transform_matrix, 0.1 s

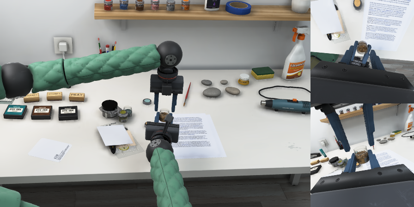R 969 -90 887, 83 56 0, 56 -83 0, 34. L 969 -90 926, 0 1 -100, 62 -79 0, 48. Camera -76 -838 1754, 67 51 -54, 63 -78 5
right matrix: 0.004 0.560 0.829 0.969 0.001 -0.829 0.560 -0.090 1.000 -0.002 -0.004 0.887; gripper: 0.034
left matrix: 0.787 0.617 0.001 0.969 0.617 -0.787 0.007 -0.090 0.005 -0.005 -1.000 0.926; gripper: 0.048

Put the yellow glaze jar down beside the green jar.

right matrix: 0.004 0.559 0.829 0.969 0.001 -0.829 0.559 -0.090 1.000 -0.001 -0.004 0.887; gripper: 0.025
left matrix: 0.787 0.617 0.000 0.968 0.617 -0.787 0.006 -0.089 0.004 -0.004 -1.000 0.917
